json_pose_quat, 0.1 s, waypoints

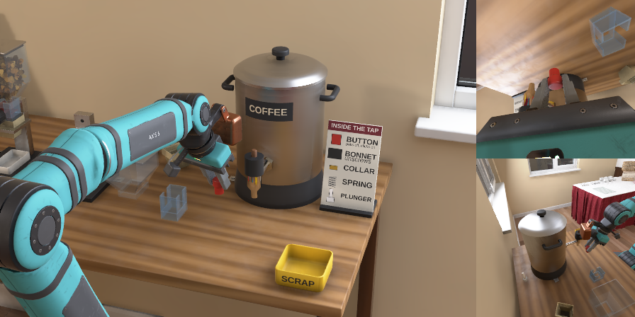R 433 -138 919, 39 -23 -89, 50 86 0, 26. Base. Camera -1035 -331 1731, 89 9 -46, 9 -100 -2
{"arm": {"position": [0.433, -0.138, 0.919], "rotation": [0.224, 0.252, 0.939, -0.062], "gripper": 0.026}, "base": [0.000, 0.000, 0.000]}

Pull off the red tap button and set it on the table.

{"arm": {"position": [0.433, -0.138, 0.836], "rotation": [0.227, 0.251, 0.939, -0.062], "gripper": 0.000}}
